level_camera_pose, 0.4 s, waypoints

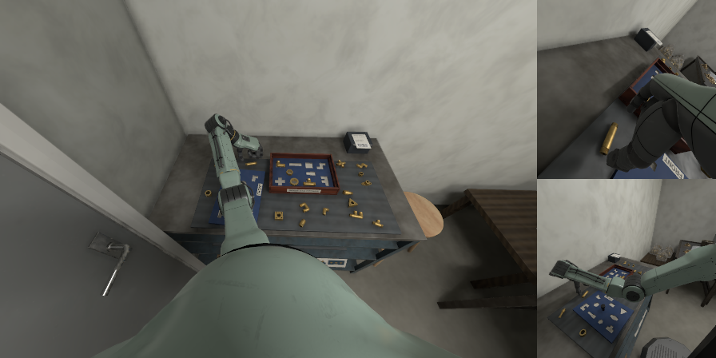R -89 671 652, 2 100 1, 98 -2 19, 53, tips 19 7 149, 19 105 150, 8 52 89, -13 48 80. Base. Camera 1544, 0 80 60, 100 0 0
R478668413502600501598498519053t500500500i500500500m500500500r500500500 B500500500

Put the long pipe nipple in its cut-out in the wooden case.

R477673413502600501598498519046t500504500i500495500
